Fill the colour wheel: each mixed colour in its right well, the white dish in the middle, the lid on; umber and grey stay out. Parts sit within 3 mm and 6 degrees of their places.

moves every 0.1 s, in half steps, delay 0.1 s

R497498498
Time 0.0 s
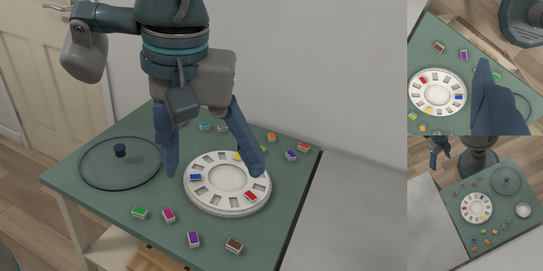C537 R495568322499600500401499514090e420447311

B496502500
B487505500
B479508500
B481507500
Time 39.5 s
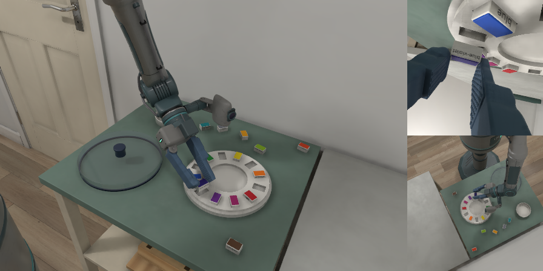C537 R510626372550558435579499561029e451502384

hold
hold
R501496498
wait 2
R497498498
R497500498
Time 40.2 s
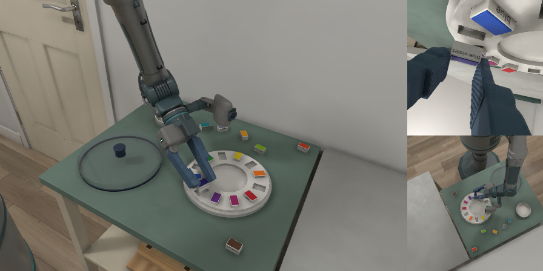C537 R511626372550558435579499561029e451502383

R497508501
R499514502
R499514502
R498510499
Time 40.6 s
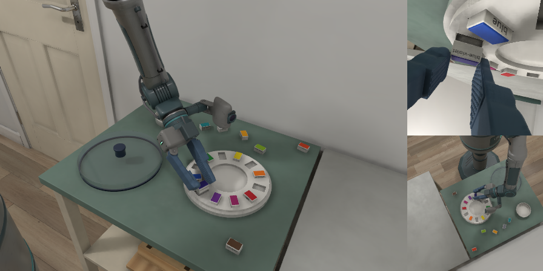C537 R511629373550557435579499561029e452505384

R497510498
R498510499
R498506499
hold
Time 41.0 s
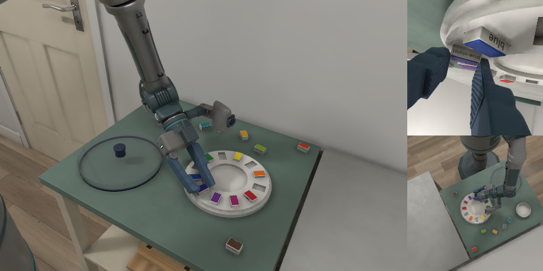C537 R511631373550557435579499561029e452507385

hold
hold
R498498499500500500510
R498498499500500500508
hold
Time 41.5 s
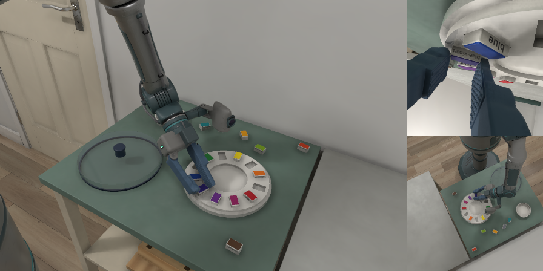C537 R511631373550558435579499561029e452507385

hold
R498494499
R498478499
R499460502500498500500
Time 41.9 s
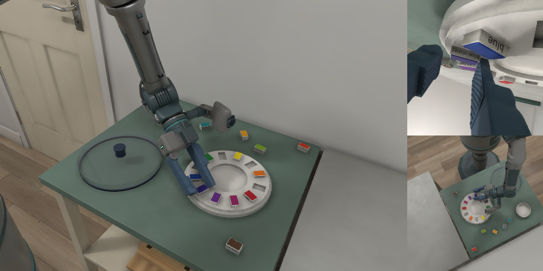C537 R511631373550558435579500561037e452506385

R498454513500488500500
R498458528500476500496
R496468548500466500500
R495476564500462500500
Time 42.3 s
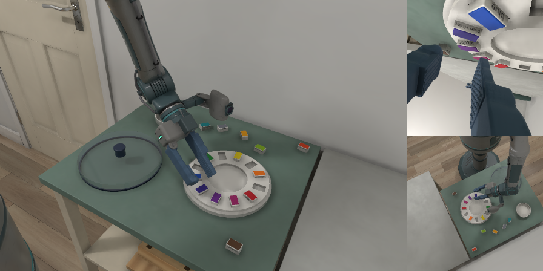C537 R511622377558558442571500570037e447498384

R494484576500462500500
R495488581500462500500
R494494583500462500500
R492498586500460500500
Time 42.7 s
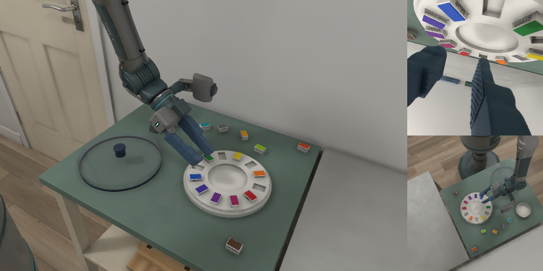C537 R510620394571558460548500587033e440496388

R493498588501460498500
R492500589501460498500
R492500589502462501500
R492502589502462501500
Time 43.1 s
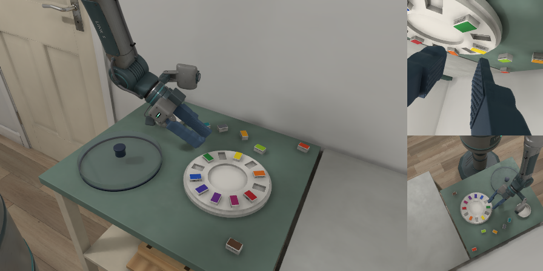C537 R509620413580557482521500598033e436496391

R493502588502460501500
R492506586500460500500
R492508582501460498500
R493514578503460499500
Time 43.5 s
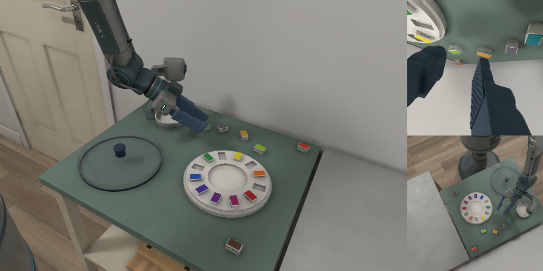C537 R507622432581558505493501600033e435499393

R495518567502464501500
R496520553502468501500
R497520532502474501500
R497518515500480500500
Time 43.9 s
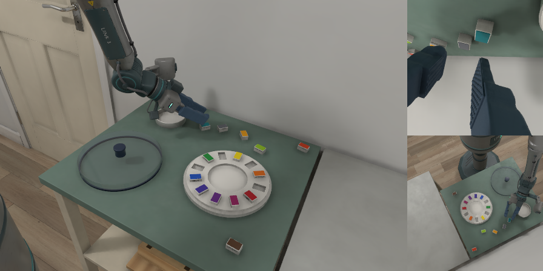C537 R506627446577558525469500595033e437503394

R499510504
R497502501503496499500
hold
R499498497500500500500
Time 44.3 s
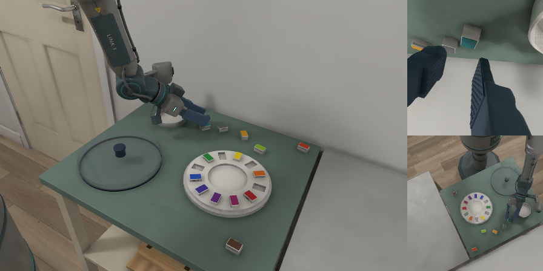C537 R506629447576558531462500593033e438504394

hold
hold
R507516497
R516532499
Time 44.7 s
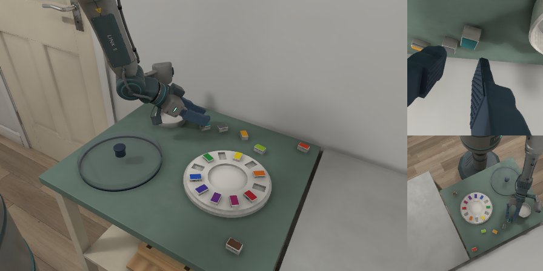C537 R507629447576558531462500593033e439505394

R516530499
R508514498500500500480
R501502496
hold
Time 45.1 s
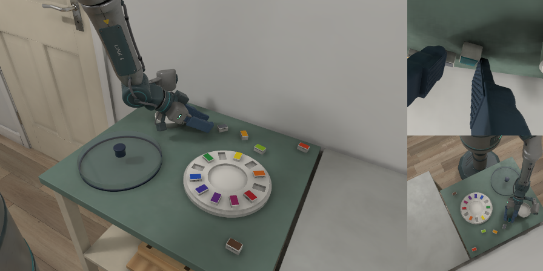C537 R510635447576558530462500593033e441510395

hold
R499498497
hold
R498498499500500500493
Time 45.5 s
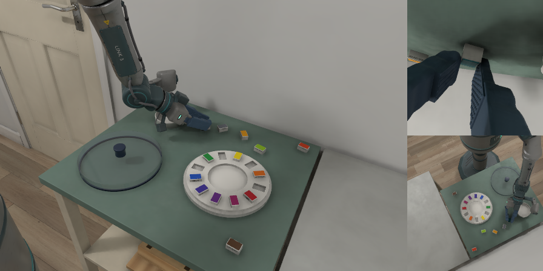C537 R510635447576558531462500593018e441510395

R498498499500500500504
hold
hold
R497486498
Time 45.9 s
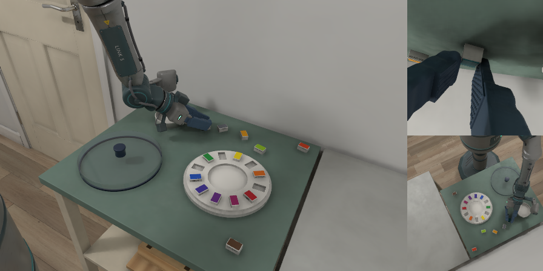C537 R510635447576558530462500593017e441510395

R496472495501502498500
R498460482503512499500
R499456463502522501500
R496462439500530500500
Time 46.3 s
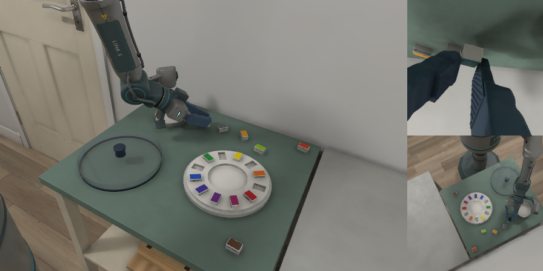C537 R509630444577558527468499595017e439504393

R495470419500534500500
R494478409501536498500
R493480403499536497500
R493484401498536499500
